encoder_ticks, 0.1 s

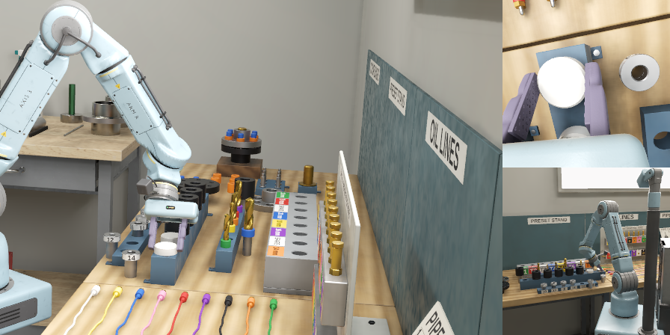R joints 55 22 12 126 -67 64 -56, 240 -336 75, -49 -30 -82, -53 85 0, 45. Torso joints 471. Base. Camera -975 -1392 563, 81 56 -20, 58 -82 6
2675,2299,2181,3483,1291,2775,1416,45,471,0,0,2048

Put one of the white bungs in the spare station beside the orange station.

2676,2292,2182,3480,1295,2782,1405,35,471,0,0,2048
